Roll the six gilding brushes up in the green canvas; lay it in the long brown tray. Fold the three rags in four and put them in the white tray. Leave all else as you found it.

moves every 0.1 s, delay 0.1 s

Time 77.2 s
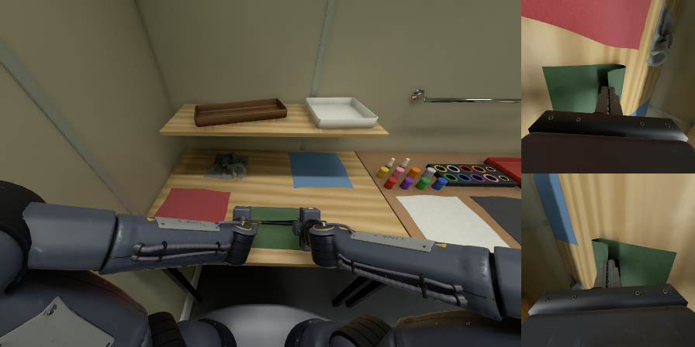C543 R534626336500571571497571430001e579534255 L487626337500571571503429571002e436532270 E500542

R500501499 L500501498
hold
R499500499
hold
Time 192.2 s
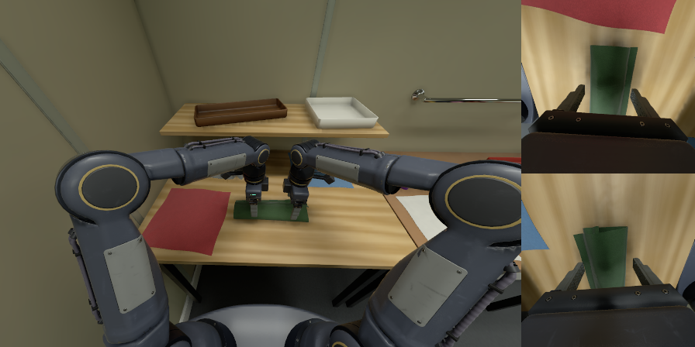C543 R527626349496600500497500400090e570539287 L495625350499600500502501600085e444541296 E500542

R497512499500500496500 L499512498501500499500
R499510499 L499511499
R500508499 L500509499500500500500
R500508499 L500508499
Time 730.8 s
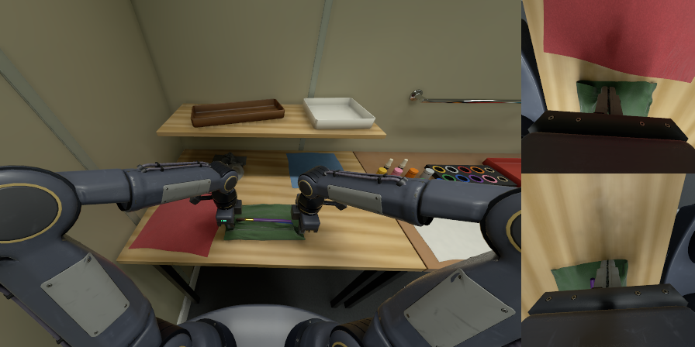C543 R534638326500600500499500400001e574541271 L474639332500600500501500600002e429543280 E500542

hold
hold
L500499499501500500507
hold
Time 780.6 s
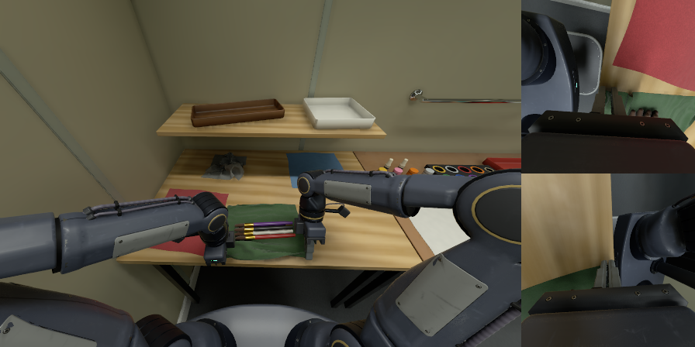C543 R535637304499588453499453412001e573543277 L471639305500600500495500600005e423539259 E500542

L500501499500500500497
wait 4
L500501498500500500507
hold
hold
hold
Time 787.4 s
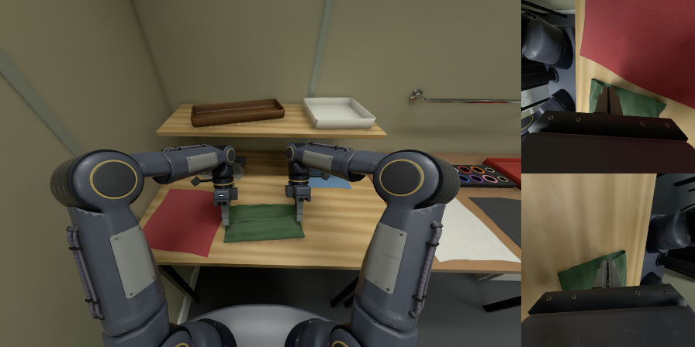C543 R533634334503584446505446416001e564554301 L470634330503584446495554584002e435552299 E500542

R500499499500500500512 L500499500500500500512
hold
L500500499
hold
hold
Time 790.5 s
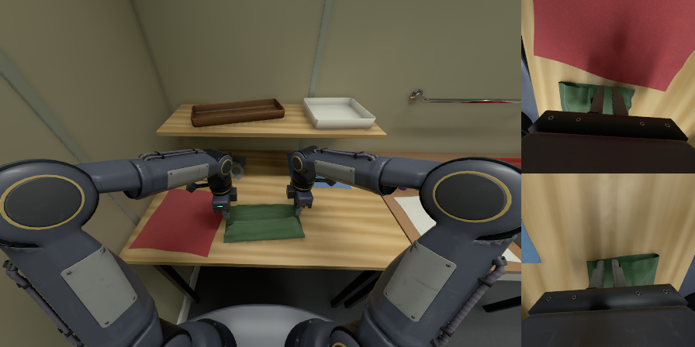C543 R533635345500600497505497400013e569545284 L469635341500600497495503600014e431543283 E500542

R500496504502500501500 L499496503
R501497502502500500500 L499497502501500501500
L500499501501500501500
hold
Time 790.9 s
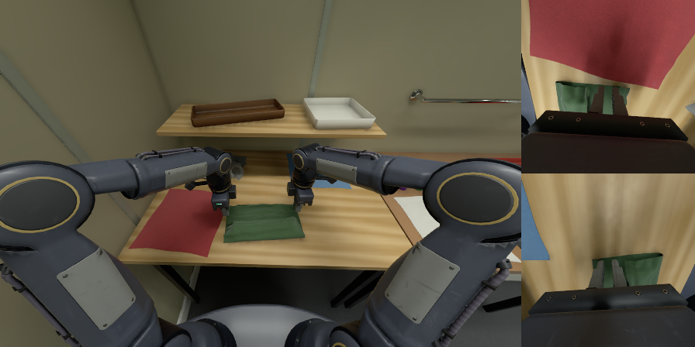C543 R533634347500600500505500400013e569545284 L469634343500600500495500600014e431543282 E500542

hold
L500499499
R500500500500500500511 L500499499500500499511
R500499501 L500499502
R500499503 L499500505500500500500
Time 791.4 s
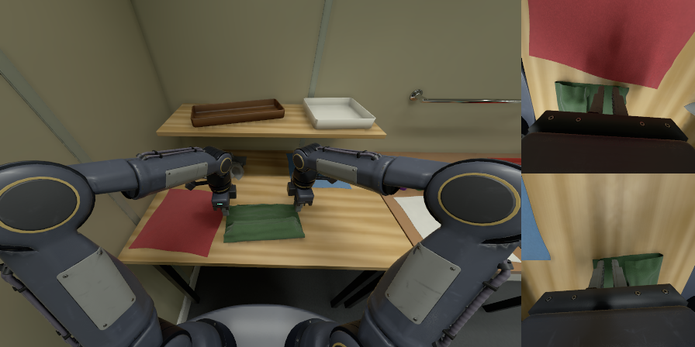C543 R533634347500600500505500400013e569545284 L469634343500600500495500600014e431543282 E500542

R501499506 L499500508
R502499508 L499499510
R501500508 L499499510
R500501506 L499500510e506502507
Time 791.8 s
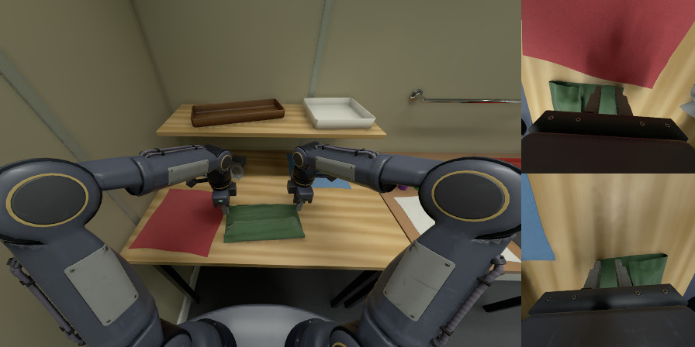C543 R534634350500600500505500400024e569546286 L468634347500600500495500600025e432544285 E500542

R500503505 L500502509
R501505504 L500504508
R500506502 L500505506
R500505500 L499505503
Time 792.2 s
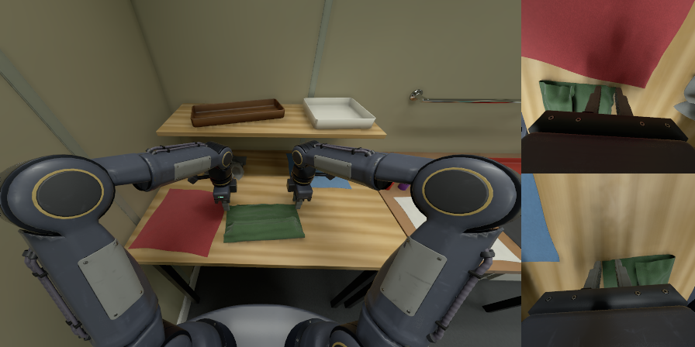C543 R534635352500600500505500400024e568547288 L468635351500600500495500600025e434545288 E500542

R500505499 L500505500
R500505499 L500505499
R500504499 L500505500
R500503499 L500504500
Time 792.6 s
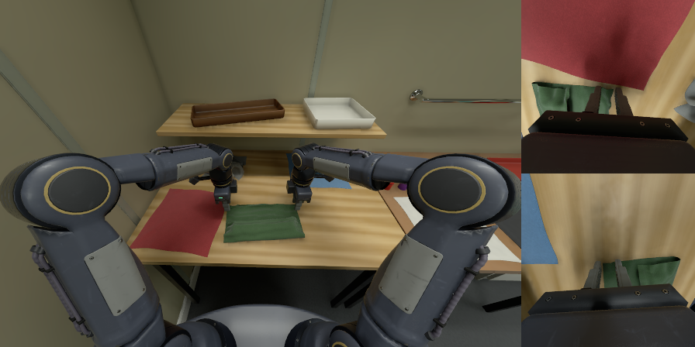C543 R534638352500600500505500400024e568547289 L468637352500600500495500600025e434546289 E500542

R500503499 L500503499
R500502500 L500502499
R500501500 L500501499
L500501499
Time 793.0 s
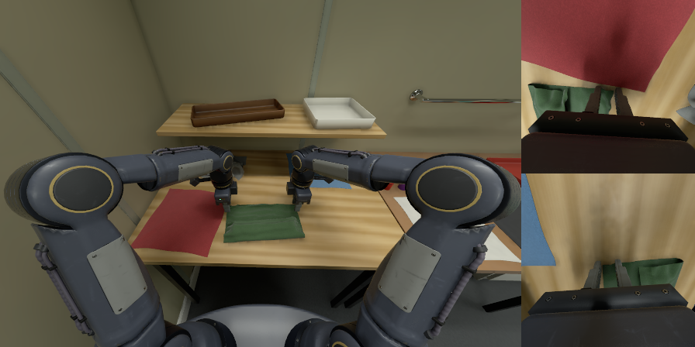C543 R534639352500600500505500400024e568547290 L468639352500600500495500600025e434546290 E500542

hold
hold
R500500498 L500500498
R500500496 L500500497
R500500494 L501500495
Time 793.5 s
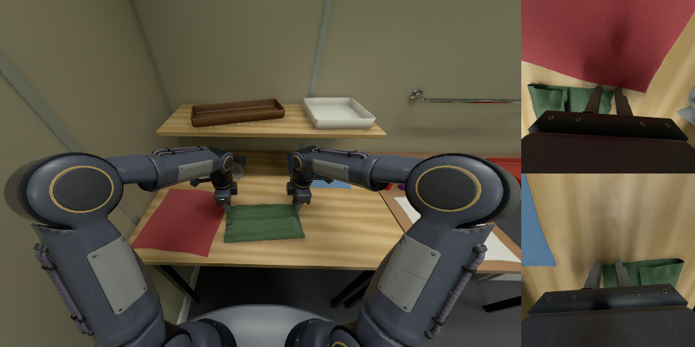C543 R534639352500600500505500400024e568547289 L468639351500600500495500600025e434546290 E500542

R500500494 L501500494
R500500494 L501500494
R500500495 L501500495
R500500496 L501500496
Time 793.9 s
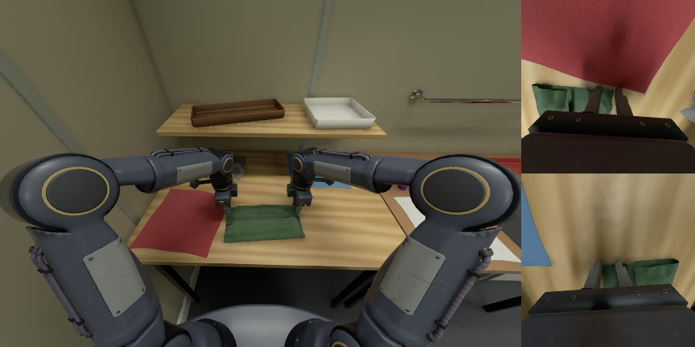C543 R534639350500600500505500400024e568546288 L469639349500600500495500600025e434545288 E500542

hold
L500500498
hold
hold
hold
R500500499500500500497 L500500499500500500497
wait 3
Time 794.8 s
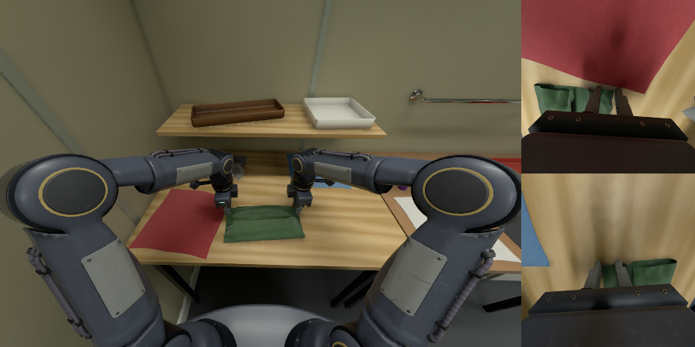C543 R534639349500600500505500400024e568546288 L469639349500600500495500600025e434545288 E500542

hold
R500500499500500500497 L500500499500500500497
hold
R500500499500500500497 L500500500500500500497
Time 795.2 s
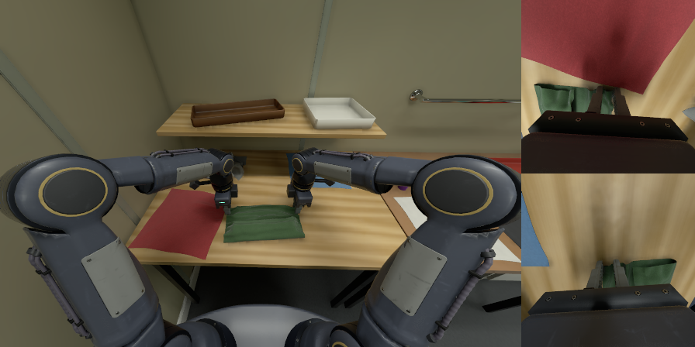C543 R534639349500600500505500400018e569546288 L469639349500600500495500600019e434545288 E500542

hold
R500500500500500500497 L500500499500500500497
L500500499
R500500499501500500497 L500500499500500500497
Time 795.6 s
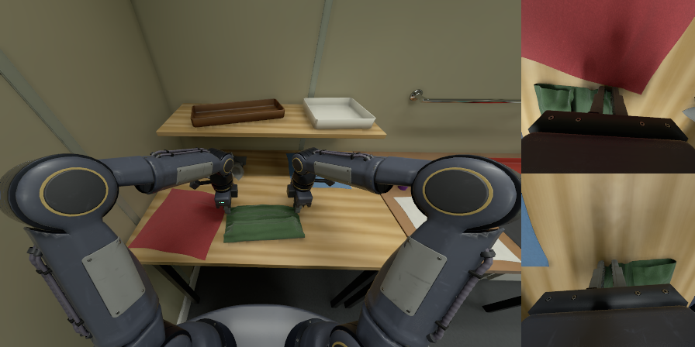C543 R534639349500600500505500400012e568546288 L469639349500600500495500600013e434545288 E500542

R500500499
R500500499500500500497 L500500499500500500497
hold
hold
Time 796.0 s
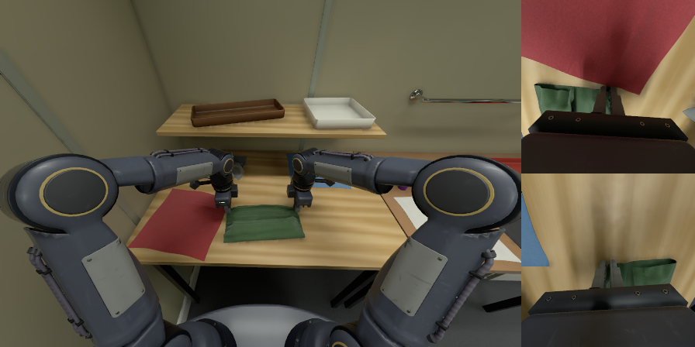C543 R534639349500600500505500400006e569546288 L469639349500600500495500600007e434545288 E500542

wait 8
R500500500500500500497 L500500499501500500497
hold
R500499499500500500505 L500499499
R500499499
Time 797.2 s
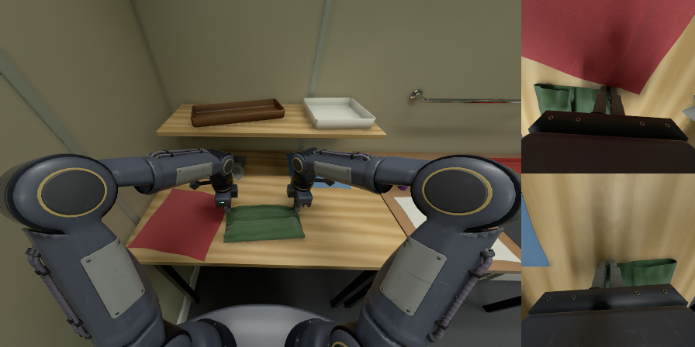C543 R534639349500600500505500400006e569546288 L469639349500600500495500600007e434545288 E500542

R500499499501500500505
hold
R500499499500500500505
hold
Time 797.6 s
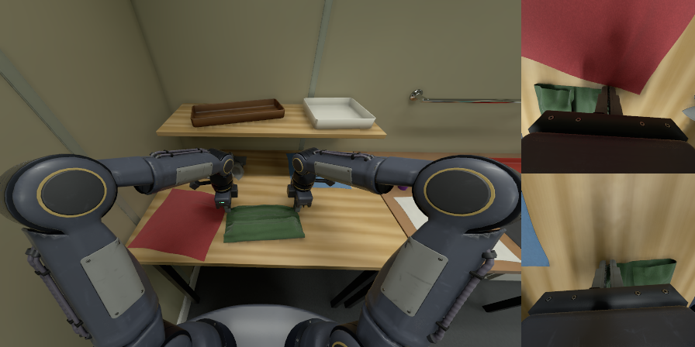C543 R534639349500600500505500400006e569546287 L469639349500600500495500600002e434545288 E500542

hold
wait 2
R500498499 L500498499
R500497499501500500500 L500497499
R499495498 L500495499
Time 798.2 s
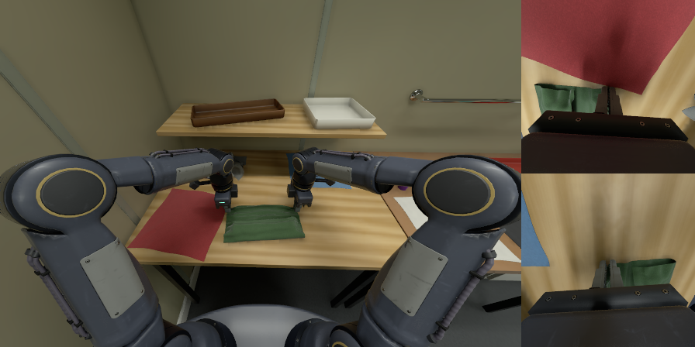C543 R534639349500600500505500400006e569546287 L469639348500600500495500600002e434545288 E500542

R499494497501500500500 L500493498501500500500
R500492497502500500500 L500491497502500500500
R500491496502500500500 L500491496502500500500
R500491496502500500500 L500491496503500500500
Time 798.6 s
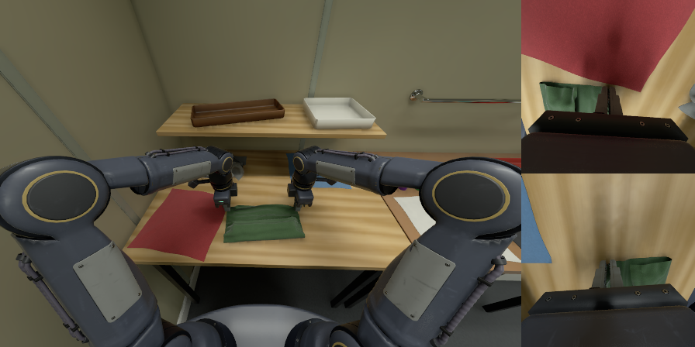C543 R534636348500600503505503400006e569545284 L469635348500600502495498600002e433544285 E500542

R500492496503500500500 L500490496503500500500
R500493496 L501491496502500500500
R500494496502500500500 L501492496502500500500
R500495497 L500495497
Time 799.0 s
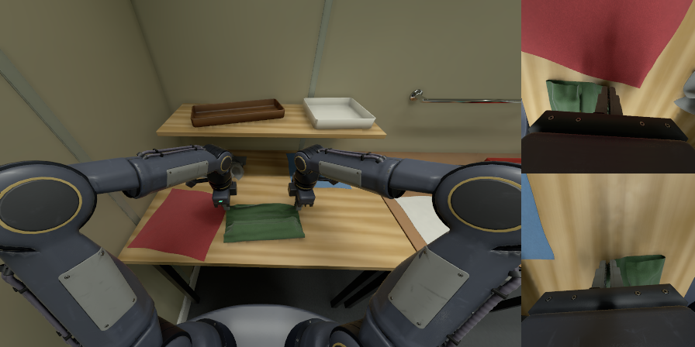C543 R534633347500600506505506400006e570544281 L469632346500600506495494600002e432542281 E500542

R500496498501500500500 L500496498501500500500
hold
hold
hold
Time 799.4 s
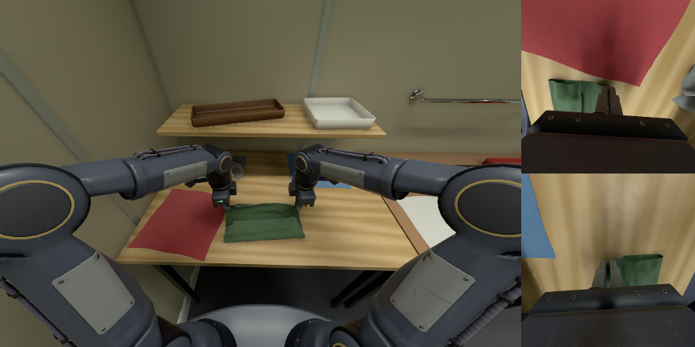C543 R534632346500600507505507400006e570543280 L469631346500600507495493600002e431542280 E500542

R500498498501500500500 L500498497501500500500
R500497497502500500500 L500495496
R500495495503500500500 L500492494502500500500
R501493494503500500500 L500492493503500501500
R501492493503500501500 L500491491504500501500
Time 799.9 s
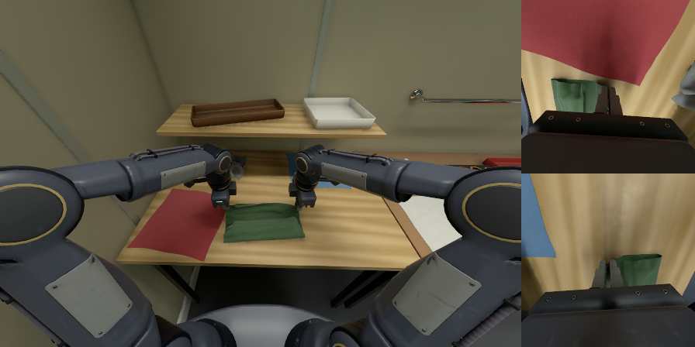C543 R534631345500600510505510401006e571542276 L469629344500600509495491599002e430541277 E500542

R500494492504500501500 L501491491504500500500
R500494492504500500500 L501492490504500500500
R500495491504500500500 L500493489504500500500
R501495491504500500500 L500494489504500500500
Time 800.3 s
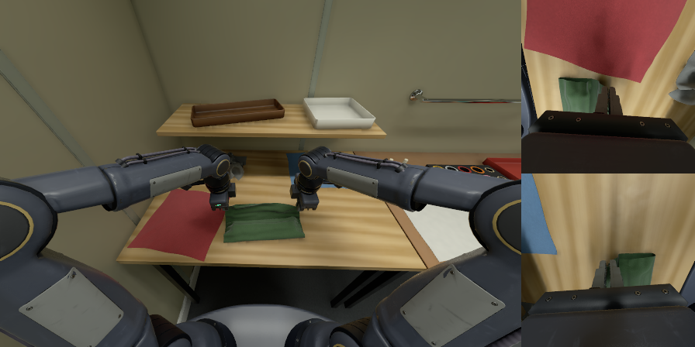C543 R534628342499599515505515401006e573541270 L469626341499599515495485599002e428540270 E500542

R501496491505500500500 L501494489505500500500
R500496490505500500500 L501495488505500500500
R500497490505500501500 L500496487505500501500
R500498490505500501500 L500497487505500501500
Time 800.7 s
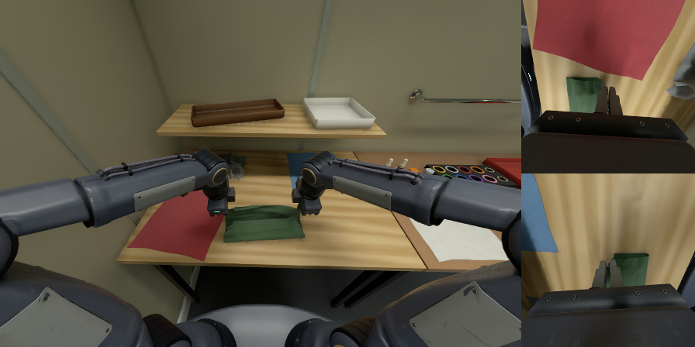C543 R534627338499597522505522403006e574540263 L469623336499598522495478597002e425539264 E500542

R501498491505500500500 L501498487505500500500
R501499491505500500500 L501499488505500500500
R500500490505500500500 L501500488505500500500
R500501490505499500500 L501501488505500500500
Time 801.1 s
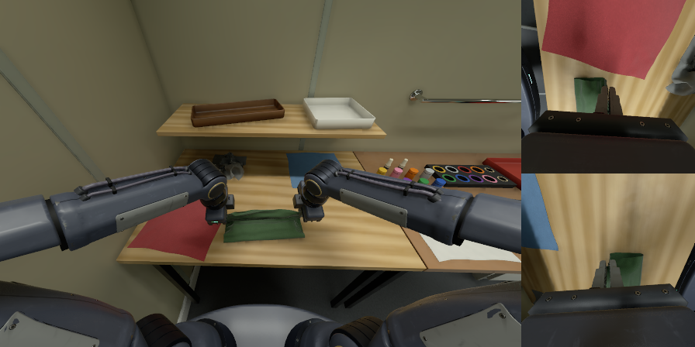C543 R534626335498596530505530405006e576540257 L470623331498596529495471595002e423539258 E500542

R500501491505500501500 L500502488505500501500
R501502492505500501500 L501502488505500501500
R501502492505500500500 L501503489505500500500
R500502492505500500500 L500503491505500500500
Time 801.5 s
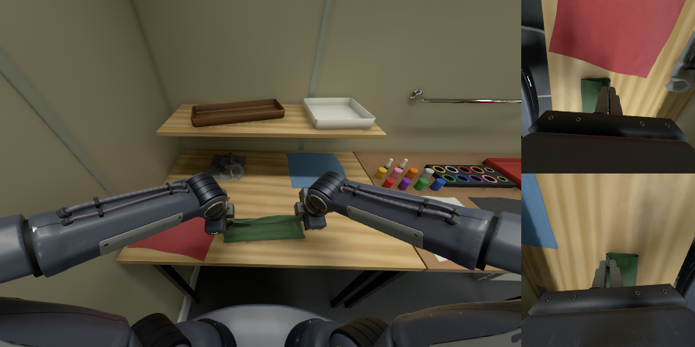C543 R535627331497593537505537407006e578540252 L470624326498593536495464593002e420540253 E500542

R500502494504500500500 L500504492505500500500
R501503495504500500500 L501504492505500500500
R500503495504500500500 L501505493504500500500
R500503495504500500500 L500506493504500501500
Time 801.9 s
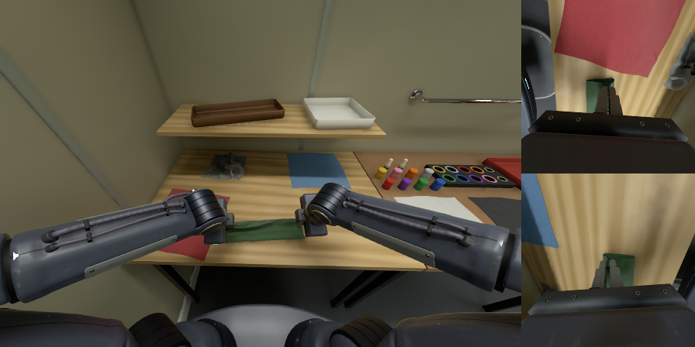C543 R535628329498590543505543410006e579540248 L470626323498590543495457590002e419540250 E500542

R500503497504500501500 L500505495504500501500
R500503497504500501500 L500505496503500500500
R500503498 L500506497502500500500
R500503498502500500500 L500506497502500500500
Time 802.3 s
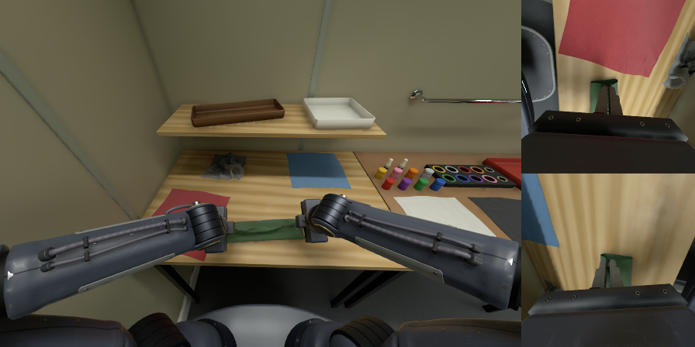C543 R535630328497588548505548412006e579541246 L470629321497588547495452588002e418541250 E500542

R500503498 L500505497
R500502498501500500500 L500504498501500500500
R500502499501500500500 L501504499501500500500
L500503499501500500500
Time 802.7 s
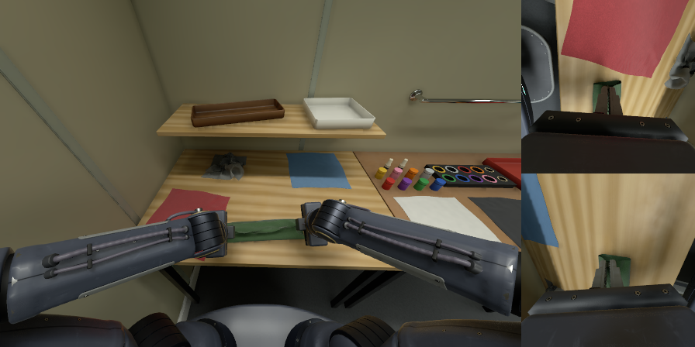C543 R535631327497587549505549413006e579541246 L470631321497587549495451587002e419540250 E500542

hold
hold
hold
R500501499 L500500499
L501501499
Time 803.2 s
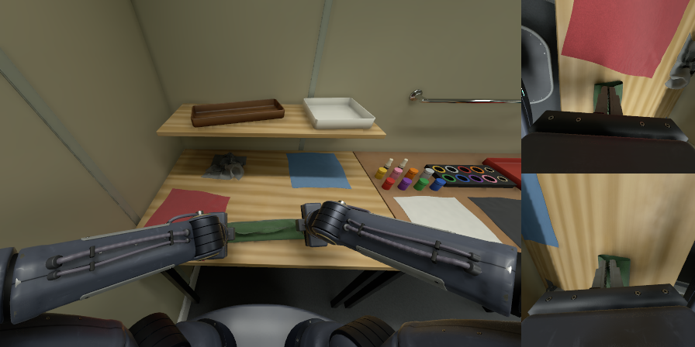C543 R535632327497587550505550413006e579541246 L470632320497587550495450587002e419540250 E500542

R500502498 L501503499
R499503497499500500500 L501504499499500500500
R499503497 L500503499
R499502498498500499500 L501503499499500500500
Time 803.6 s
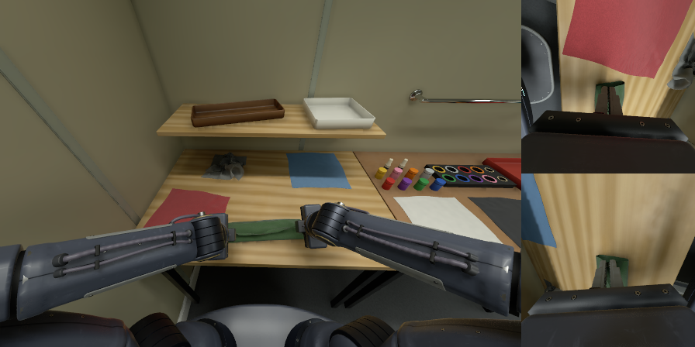C543 R534633327497587549505549413006e579541247 L471633320497587549495451587002e420540252 E500542

R499502498 L501503498499500500500
R499502498499500500500 L501502499499500500500
R499501498 L501501499499500500500
hold
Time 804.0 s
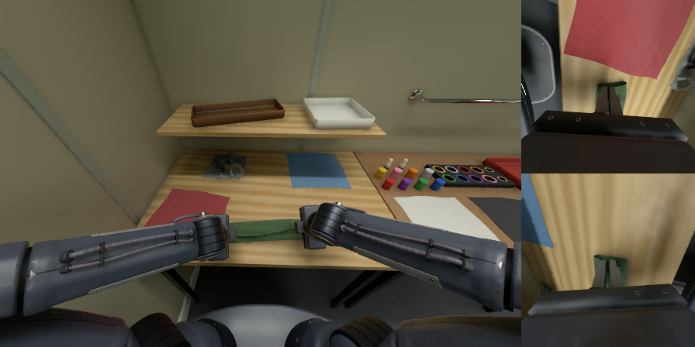C543 R534634326497588547505547412006e579540248 L471634320497588547495452588002e420540253 E500542

hold
hold
R499500499500500500510 L500500500500500500512
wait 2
L500499499
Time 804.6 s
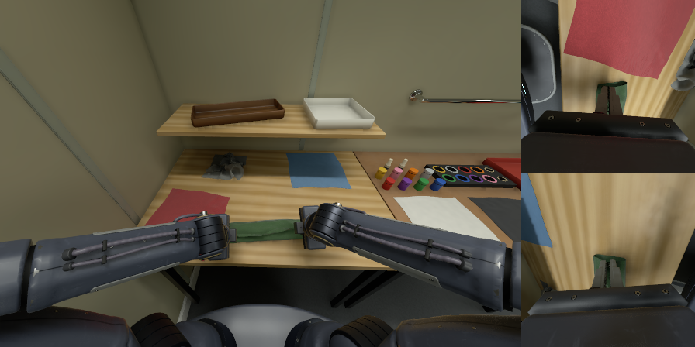C543 R534634326497588547505547412011e579540248 L471634320497588547495453588002e421540253 E500542

hold
R500499500
hold
hold
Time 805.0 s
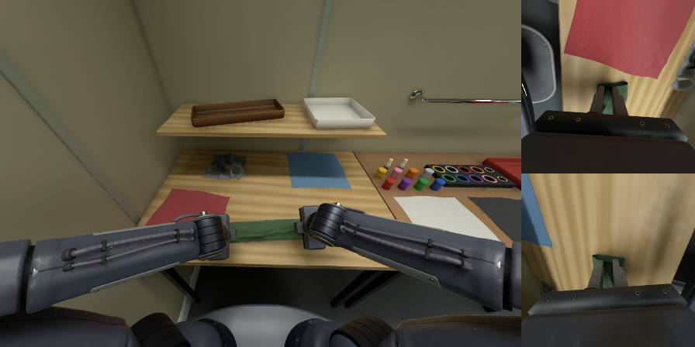C543 R534634326497588547505547412016e579540248 L471634320497588547495453588014e420540253 E500542

hold
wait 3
R500500499499500500500 L500500499499500500500
R500500498498500500500 L500500498498500500500
R500500497496500500500 L500500498496500499500
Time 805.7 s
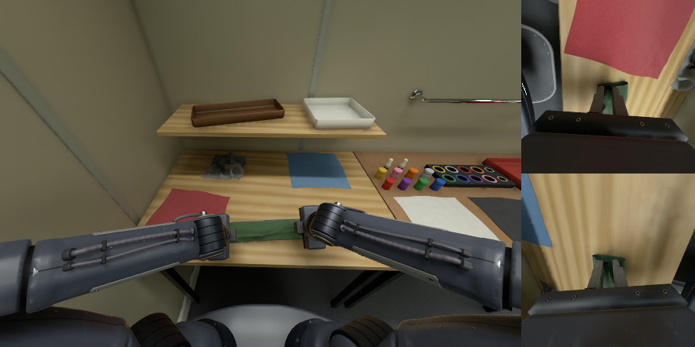C543 R534634326497589546505546412016e579540249 L471634320497589546495454589014e420540253 E500542

R500500496495500499500 L500500497495500499500
R501501495494500499500 L500501496493500500500
R500501494493500500500 L501501495492500500500
R500501494492500500500 L501501495493500499500
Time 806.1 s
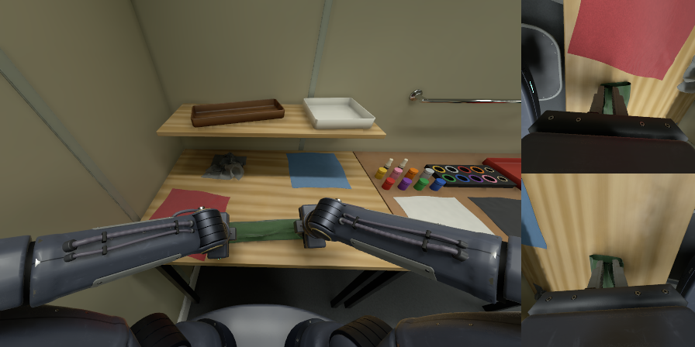C543 R534634324498592539505539408016e578540250 L471635319497592538495462592014e421540254 E500542

R500501494492500499500 L500501495493500499500
R500501494493500499500 L500500495493500500500
R500501494494500500500 L501500495493500500500
R501501493493500500500 L501500495493500499500
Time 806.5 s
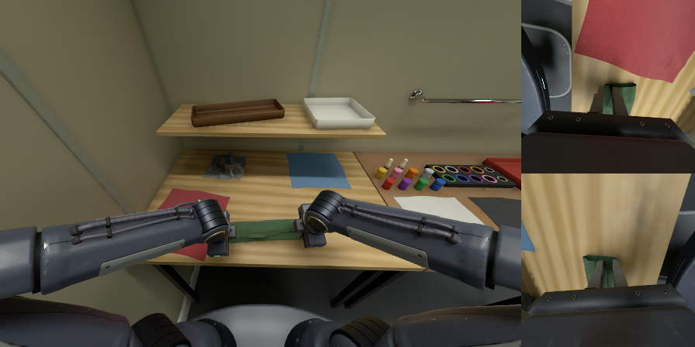C543 R534635322499596529505529404016e577540252 L472635317498596528495471596014e422539256 E500542

R500500493493500500500 L501500495494500499500
R500500493494500499500 L500500494494500500500
R501501492494500499500 L500500494493500500500
R501500492493500500500 L500500493493500499500
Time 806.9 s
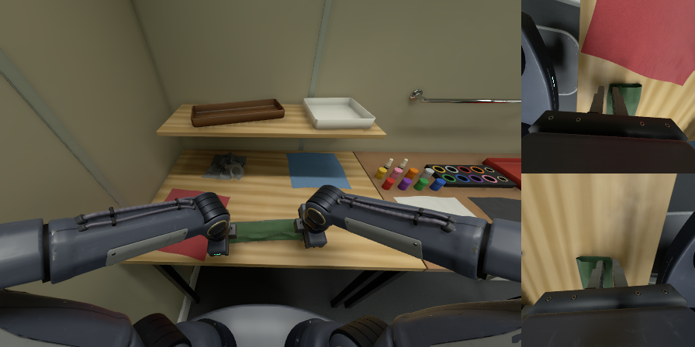C543 R534635319499598519505519402016e577540254 L472635315499598519494481598014e423539257 E500542

R500500492493500500500 L500500493493500499500
R501500491494500499500 L500500492493500500500
R501500491494500499500 L500500492494500500500
R501498491494500500500 L499498492495500500500
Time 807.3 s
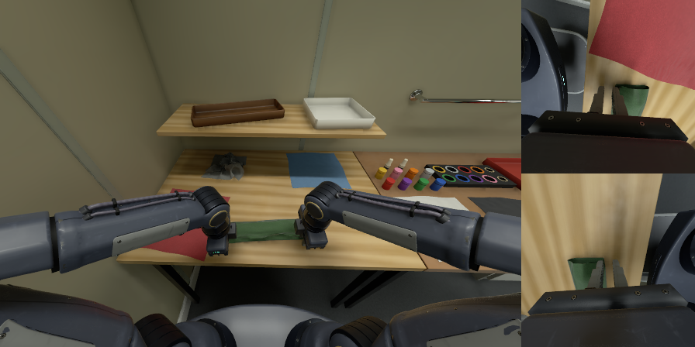C543 R534636316500600510506510401016e577540256 L472636312499600508494492599014e423539259 E500542

R501496492495500500500 L499495493496500500500
R502494493496500500500 L499494494496500500500
R502494495497500500500 L500494495497500500500
R501495496497500500500 L499495496497500500500
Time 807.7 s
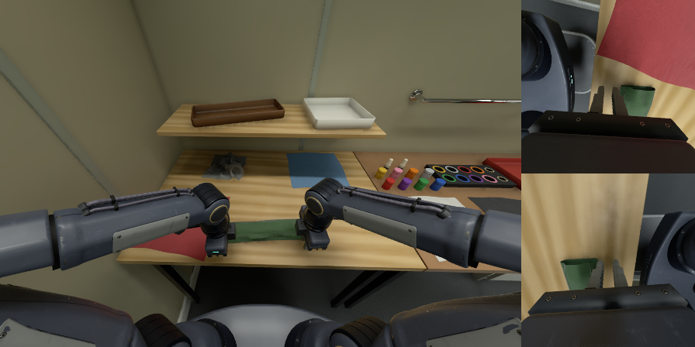C543 R535634313500600502506502400016e577540255 L471634309500600502494498600014e423539258 E500542

R500496497 L499496497
hold
hold
R500499499
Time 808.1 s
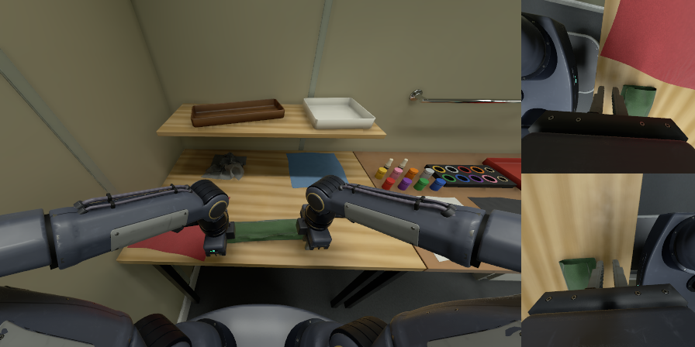C543 R535633312499600500506500400016e577540255 L471633308500600500494500600014e423539258 E500542

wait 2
R500497501500500499523 L500497500500500500525
R500495503 L500494502
R499492505500500500500 L501491505
R498490507 L501490507
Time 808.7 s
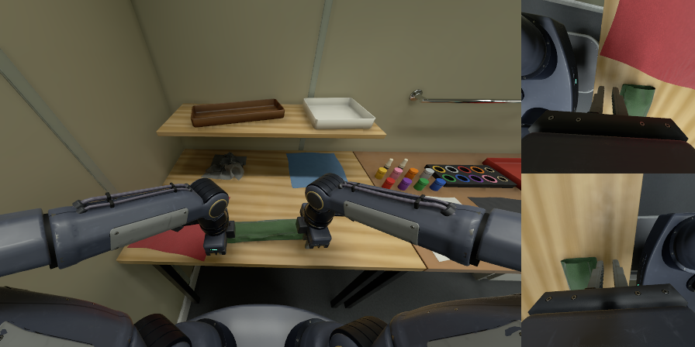C543 R535631313500600500506500400016e577540255 L471631309500600500494500600026e423539258 E500542

R497491509 L500492510
R497494511 L500495512
R497496514 L500496514
R497498516 L501498515
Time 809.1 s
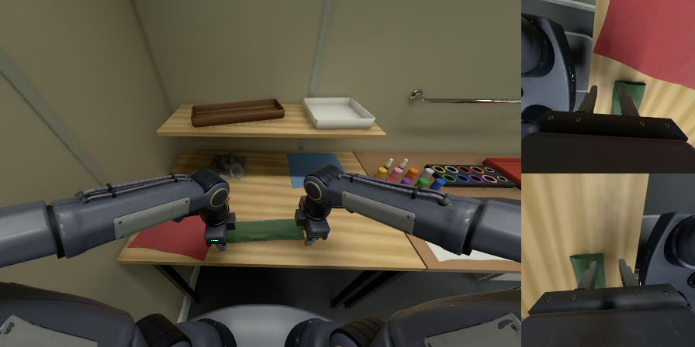C543 R534628317500600500506500400039e576540259 L472628314500600500494500600039e424539261 E500542

R497499516 L501499516
R497499515 L501499516
R498499514 L500499515
R498500512 L500500513
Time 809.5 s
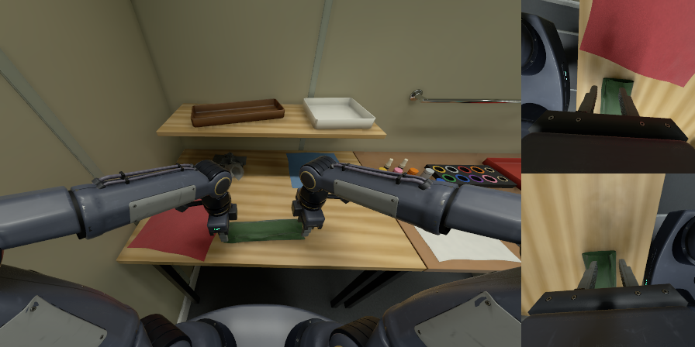C543 R533628324500600500506500400039e574540265 L472628321500600500494500600039e426539266 E500542

R498503510 L500503510
R498505509 L500505509
R499507507 L500507507
R500507504 L500507504
